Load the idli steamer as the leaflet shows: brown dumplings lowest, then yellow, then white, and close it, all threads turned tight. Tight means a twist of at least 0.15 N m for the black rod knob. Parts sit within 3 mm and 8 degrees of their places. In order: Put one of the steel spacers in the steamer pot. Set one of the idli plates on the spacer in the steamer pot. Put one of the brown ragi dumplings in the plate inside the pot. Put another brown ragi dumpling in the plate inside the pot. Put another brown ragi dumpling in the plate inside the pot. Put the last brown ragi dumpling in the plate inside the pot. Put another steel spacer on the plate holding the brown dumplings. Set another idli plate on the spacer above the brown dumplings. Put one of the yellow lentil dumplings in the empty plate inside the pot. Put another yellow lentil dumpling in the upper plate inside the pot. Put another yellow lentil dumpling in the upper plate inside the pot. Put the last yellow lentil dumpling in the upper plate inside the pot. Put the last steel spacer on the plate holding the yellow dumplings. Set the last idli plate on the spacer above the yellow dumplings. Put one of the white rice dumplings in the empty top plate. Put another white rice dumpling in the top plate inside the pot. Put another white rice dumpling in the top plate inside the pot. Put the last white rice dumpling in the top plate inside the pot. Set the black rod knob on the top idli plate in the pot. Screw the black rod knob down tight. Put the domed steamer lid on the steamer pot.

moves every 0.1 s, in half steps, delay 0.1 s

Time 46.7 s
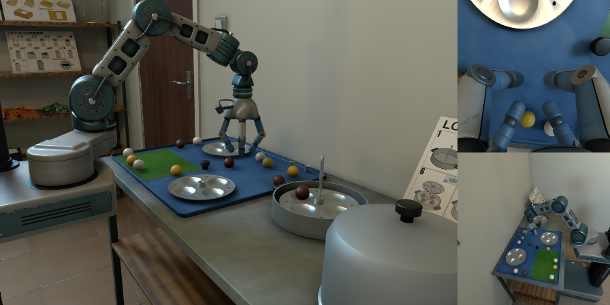C517 R508581535500600499503501600044t500468657i531500658m500531657r469500657e447486511

R466514558
R477516540500498500500
R487512523
R495506510
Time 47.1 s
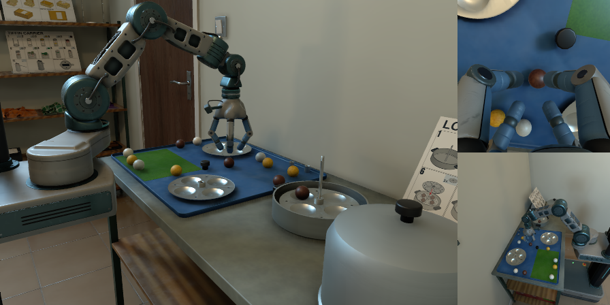C517 R500584547500600499503501600044t500468657i531500658m500531657r469500657e442488518

R498502502502500500500
hold
hold
R502518500
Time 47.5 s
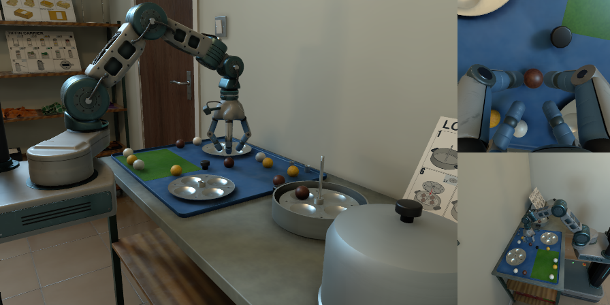C517 R499585549500600500502500600044t500468657i531500658m500531657r469500657e442488518

R502536498
R502546498
R500544500
R500536500
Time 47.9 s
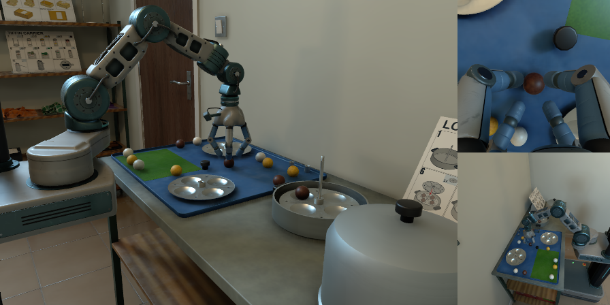C517 R499591549500600500502500600044t500468657i531500658m500531657r469500657e444490519

R500526500
R500514500
hold
hold
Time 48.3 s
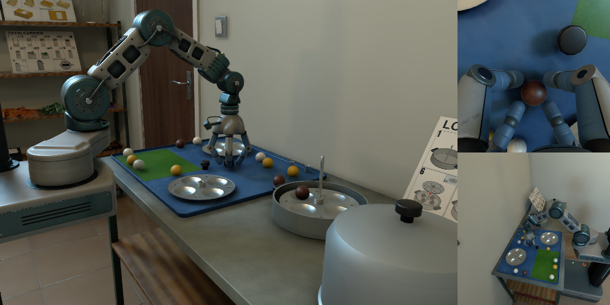C517 R499597549500600500502500600044t500468657i531500658m500531657r469500657e446492520

hold
Rt500505500i495500500m500495500r505500500
hold
Rt500505500i495500500m500495500
Rt500505500i495500500m500495500r505500500
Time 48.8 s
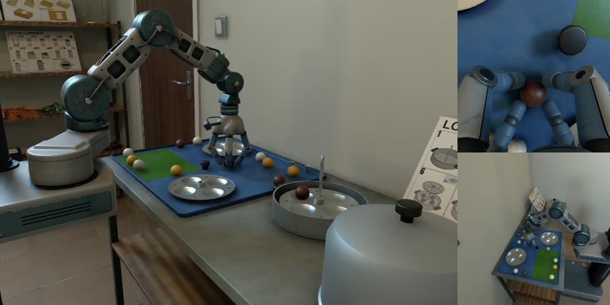C517 R499597549500600500502500600038t500472657i528500658m500528657r472500657e446492520

Rt500505500i495500500m500495500r505500500
Rt500499500i499500500m500499500r502500500
Rt500503499i495500498m500495498r504500498
Rt500504498i493500497m500493497r506500497
Rt500505498i493500497m500494497
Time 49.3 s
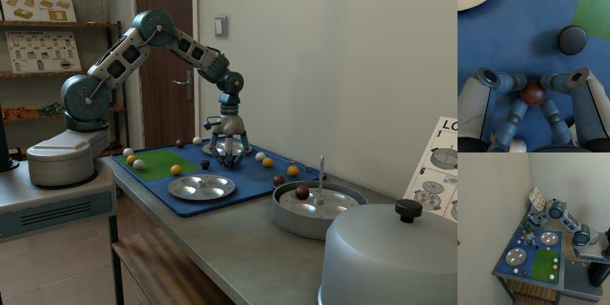C517 R499597549500600500502500600032t500474658i526500658m500525658r474500658e446492520

hold
R504490494
R511472481
R524458462
R536454440502500498500
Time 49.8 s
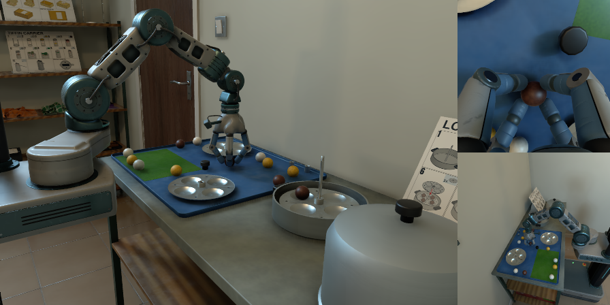C517 R500594547500600500502500600031t500475657i525500657m500525657r475500657e446491519

R547456423
R553456414502500498500
R553458414502500498500
R553458414502502496500e513492459
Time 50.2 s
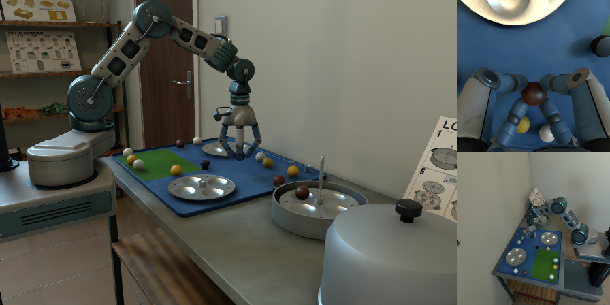C517 R509585533501600501502499600030t500475657i524500657m500524657r475500657e448487510

R553460414
R552460412500500496500
R554462412500500496500
R554462412500502496500
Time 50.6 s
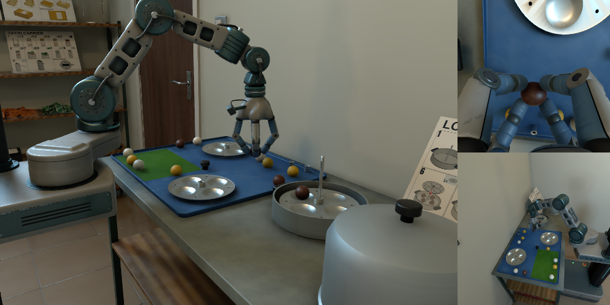C517 R520576514504600502503498600030t500475657i524500657m500524657r476500657e452485502

R554462412500502496500
R552462412500502496500
R552462412500500496500
R552462412500500494500
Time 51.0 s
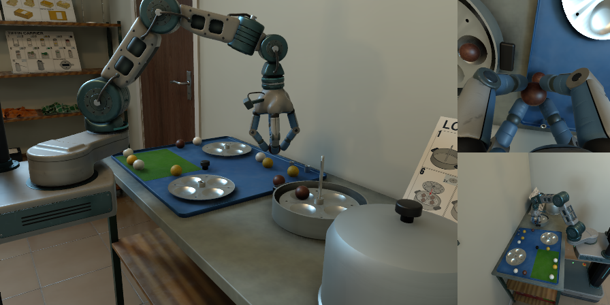C517 R532568496507600502504497600030t500476657i524500657m500524657r476500657e458484493

R554462412
R554462412498502496500e539516459
R554464412498502496500
R552466412498502494500
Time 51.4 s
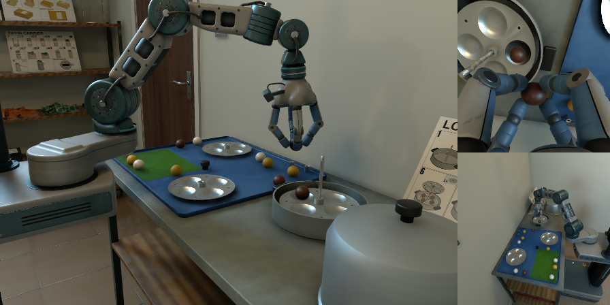C517 R543560477510599502504498600030t500476657i524500657m500524657r476500657e466486484

R554468410
R554472410498500496500
R551482419498500496500
R543492429
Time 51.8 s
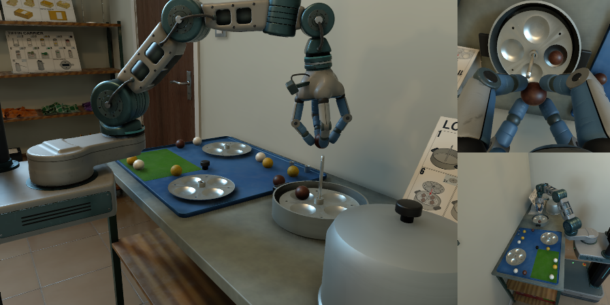C517 R555553459512599500505499600030t500476657i524500657m500524657r476500657e476489473

R533504446500502496500
R522516465
R509518485
R504510496
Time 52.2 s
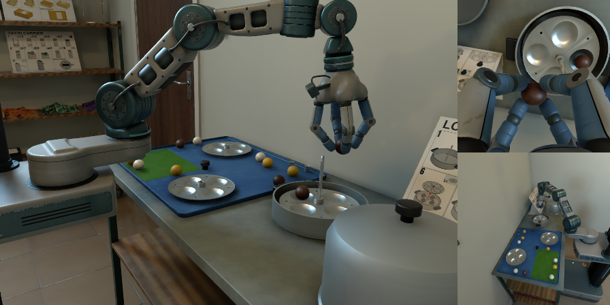C517 R562554447514599499505500600030t500476657i524500657m500524657r476500657e483493465

hold
hold
R500520500498500504500
R502546500499500508500
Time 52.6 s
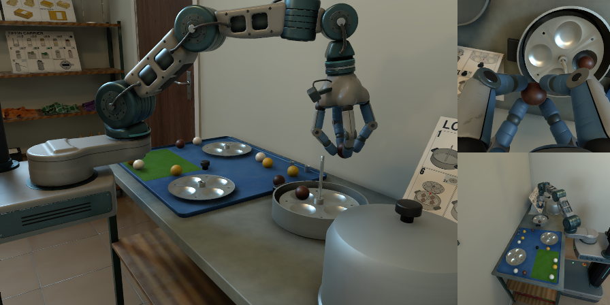C517 R563555446515599499505500600030t500476657i524500657m500524657r476500657e483494464

R504572500501500512500
R504586498501500514500e536548496
R502592500501500516500
R502590504501500514500
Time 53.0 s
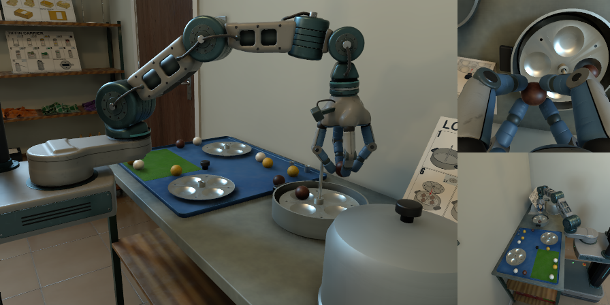C517 R563568446507600499506500600030t500476657i524500657m500524657r476500657e489501464

R500578500
R498564498
R498546500
R500532502
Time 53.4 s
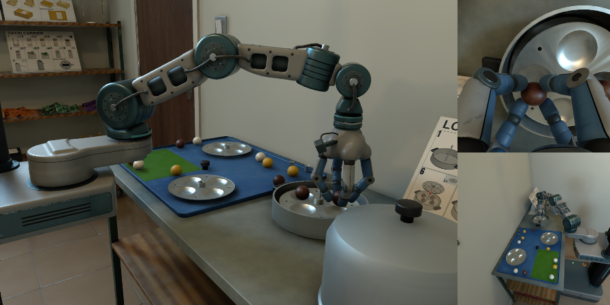C517 R563585446500600500506500600030t500476657i524500657m500524657r476500657e494508463

R500516500
R500504500
hold
hold
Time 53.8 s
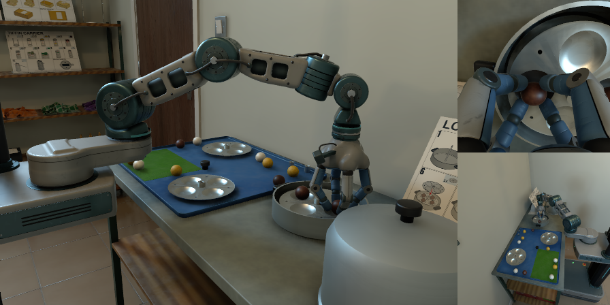C517 R563590446500600500506500600030t500476657i524500657m500524657r476500657e494510463

hold
Rt500501499i497500499m500498499r502500499
Rt500501500i499500500m500501500r499500500
Rt500498500i502500500m500502500r498500500
Rt500496500i505500500m500504500r496500500
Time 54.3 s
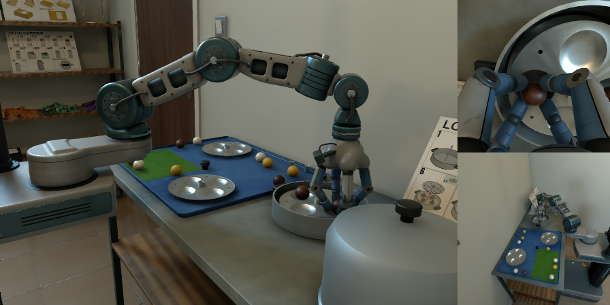C517 R563590446500600500506500600031t500475657i524500657m500525657r475500657e494510463

Rt500495500i505500500m500505500r495500500
Rt500496500i505500500m500504500r496500500
Rt500497500r497500500
Ri502500500m500502500
R500486500
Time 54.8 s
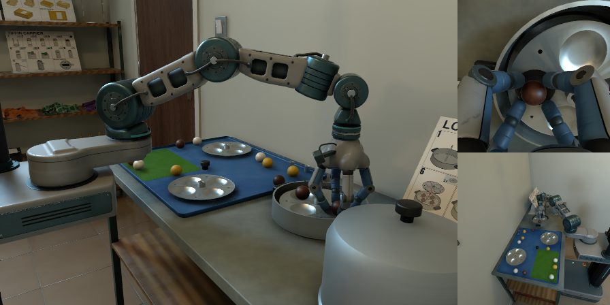C517 R563590446500600500506500600041t500470657i530500657m500530657r470500657e494510463

R500462500
R500432500
R498408502500500498500
R494394506500502494500e476462508
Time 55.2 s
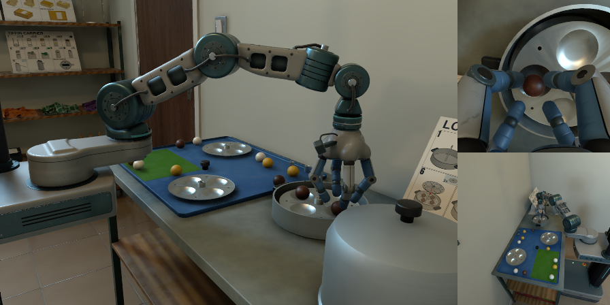C517 R563582446501600500506500600043t500469657i531500657m500531657r469500657e493507463

R489388513499502490500e467458514
R480392525499502490500
R470400538501502492500
R461416555502502496500
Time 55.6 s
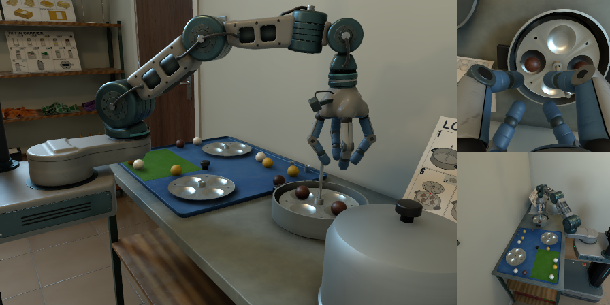C517 R561559449507600499507500600043t500469657i531500657m500531657r469500657e486497466

R453432571502502498500
R443456584502502502500r499500500
R438478590501502508500
R436496592501502512500
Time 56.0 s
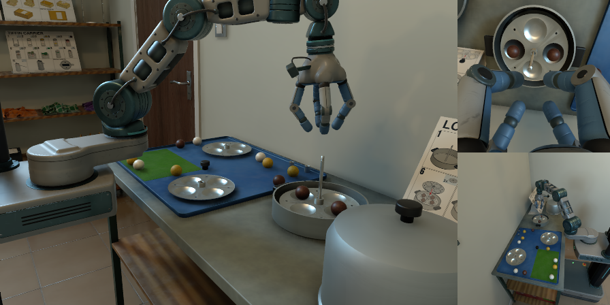C517 R551545463510600500509499600043t500469657i531500657m500531657r469500657e474487474

R436510594501502512500
R436518592499502512500
R436524592499502508500
R438526594498502506500
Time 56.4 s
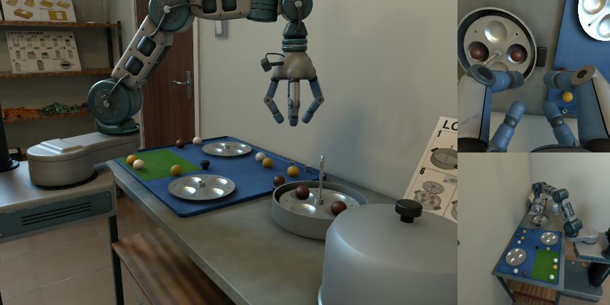C517 R537546482502600500510500599043t500469657i531500657m500531657r468500657e464483486

R436526592500502504500
R436526590500504502500
R436524590
R436524592500502500500e447498542
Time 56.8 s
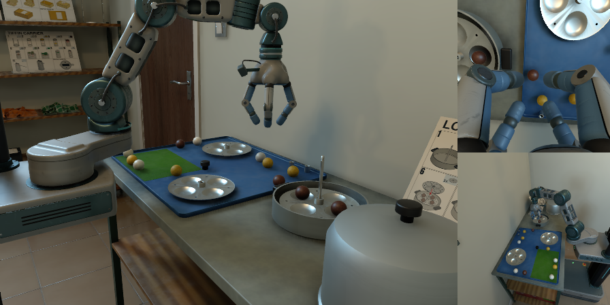C517 R524552502500600500513500599043t500469657i531500657m500531657r468500657e452480496

R438526592500502500500
R436526592500502500500
R438524590500502500500
R436524590
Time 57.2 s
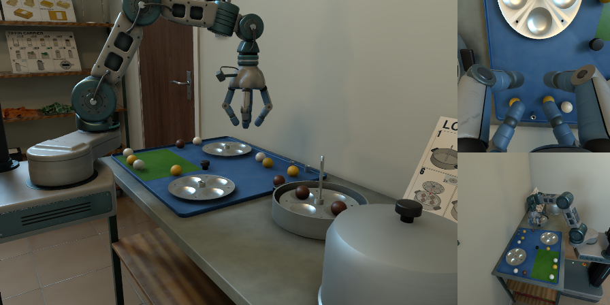C517 R510557521500600499514501599043t500469657i531500657m500531657r468500657e442479504

R436524592502502502500
R436526592502504500500
R436526592
R436524592500502500500
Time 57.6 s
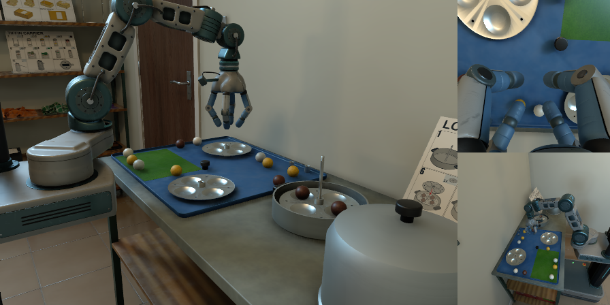C517 R497562540500600500516500599043t500469657i531500657m500531657r468500657e434479511

R438526590500502502500
R438526590
R436526592502502500500e475520542
R436524592
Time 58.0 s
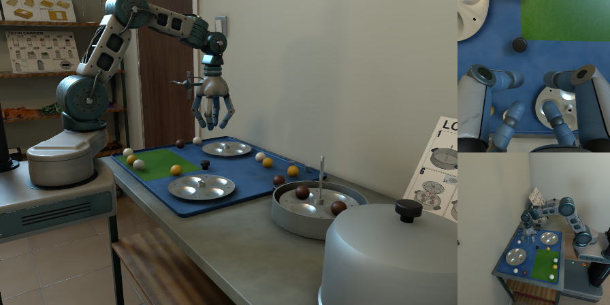C517 R483568560499600499518501598043t500469657i531500657m500531657r468500657e429481518

R436526590500504500500
R440526590
R438528590
R436528590502502500500
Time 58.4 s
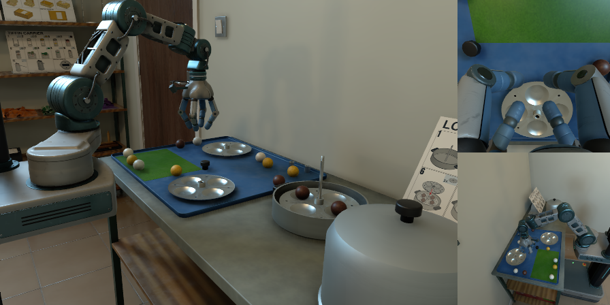C517 R470573579499600499520501598043t500469657i531500657m500531657r468500657e425486528

R438530588
R443530582
R451528571
R461526555502502500500
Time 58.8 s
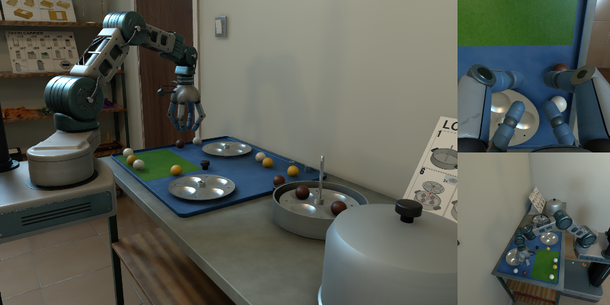C517 R457580598500600499521501598043t500469657i531500657m500531657r468500657e422493539

R474524538e490530525
R487518521
R495508508
hold
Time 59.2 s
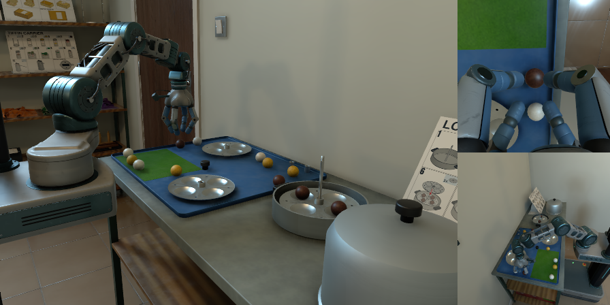C517 R450585606500600499522501597043t500469657i531500657m500531657r468500657e420499545

R502500500
hold
R500504500
R500516498
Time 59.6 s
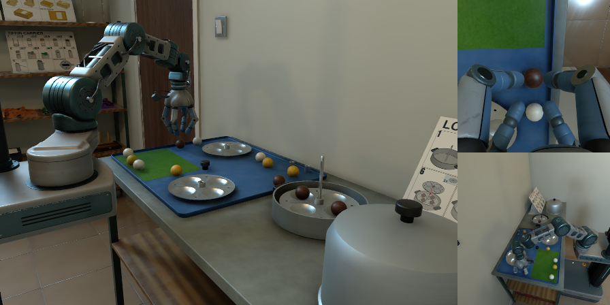C517 R450585607500600500522500598043t500469657i531500657m500531657r468500657e420499545

R500534498
R502544500
R502546500
R500538498
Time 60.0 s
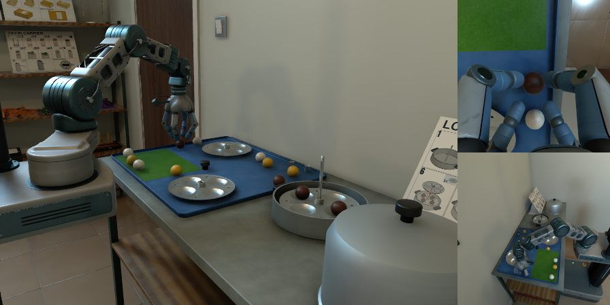C517 R451591607500600500522500598043t500469657i531500657m500531657r468500657e420501546

R500526498
R500512500
hold
hold
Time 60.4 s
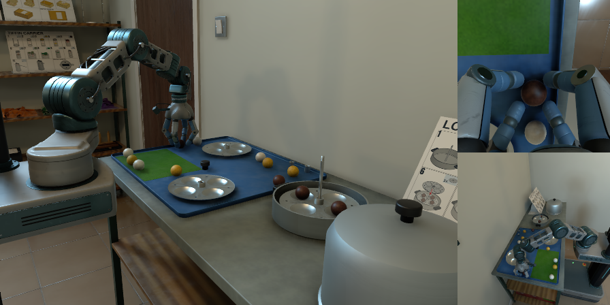C517 R451597606500600500522500598043t500469657i531500657m500531657r468500657e421504547

hold
R500500500t500504500i495500500m500496500r504500500
hold
Ri495500500
Rt500504500i495500500m500496500r504500500
Ri495500500m500496501r504500501
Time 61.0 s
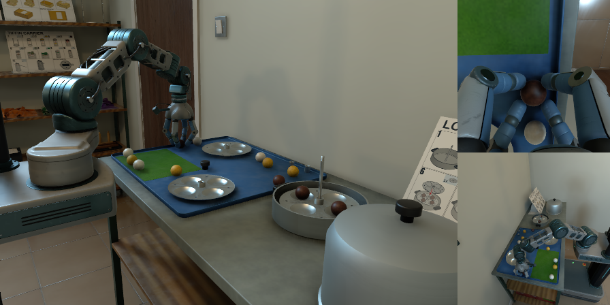C517 R451597607500600500522500598037t500472657i527500658m500528657r472500657e421504547

Rt500504501i500500499
Rt500501500i498500499m500499500r501500500
Rt500503498i493500497m500495497r505500497
hold
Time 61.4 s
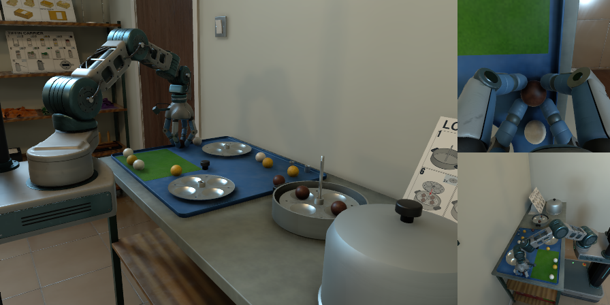C517 R451597607500600500522500598033t500474658i526500657m500526658r474500658e421503547

Ri494500499m500496498r504500498
R506490494
R513476483i496500499
R530464464i496500498
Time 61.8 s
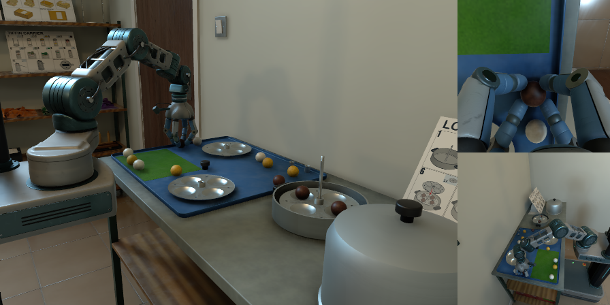C517 R451596606500600500522500598032t500475657i524500658m500525657r474500657e421503547

R546464443500502500500
R559466426
R565470420
R567472417502500498500i495500498m500495498r504500498e517466451
